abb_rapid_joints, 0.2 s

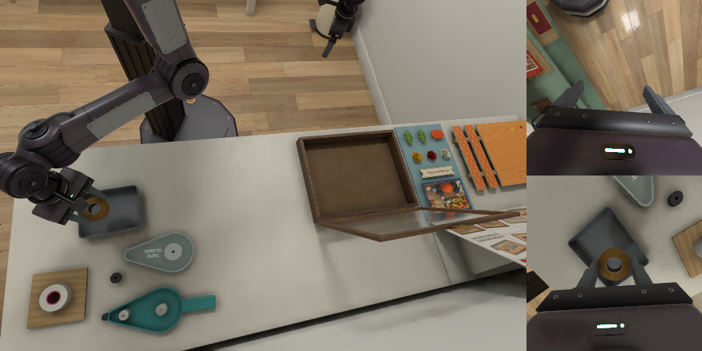R joints 18 -1 123 101 -26 -98 85, 36 -552 70, 23 -1 -97, -4 -100 0, 56. L joints 6 1 10 84 -5 -90 -4, 480 287 48, 0 0 -100, 0 100 0, 110. Torso joints 871. Base. Camera 365 -578 777, 6 35 -94, 94 31 17
T_ROB_R: MoveAbsJ [18.3,-1.1,122.8,101.3,-25.7,-97.7,85.1], vmax, fine, tool0;
T_ROB_R: g_MoveTo 56.3;
T_ROB_L: MoveAbsJ [6.4,1.0,9.5,83.9,-5.1,-90.3,-4.5], vmax, fine, tool0;
T_ROB_L: g_MoveTo 110.0;
Set_torso [871.1];
Set_base [0.0,0.0,0.0];

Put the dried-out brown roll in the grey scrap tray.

T_ROB_R: MoveAbsJ [17.5,-1.5,122.7,99.7,-25.5,-95.9,85.0], vmax, fine, tool0;
T_ROB_R: g_MoveTo 46.5;
Set_base [-0.2,0.0,0.0];
